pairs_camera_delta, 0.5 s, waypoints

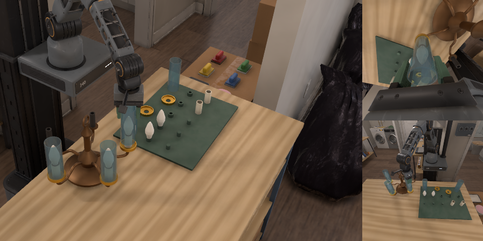R -178 -26 1589, -9 76 64, -99 -1 -12, 51. Base. Camera 1259, 9 -76 -64

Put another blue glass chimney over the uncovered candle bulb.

position x=+0 y=+4 z=+6 grip=-5 | base forward=+0 left=+0 turn_left=+0.0
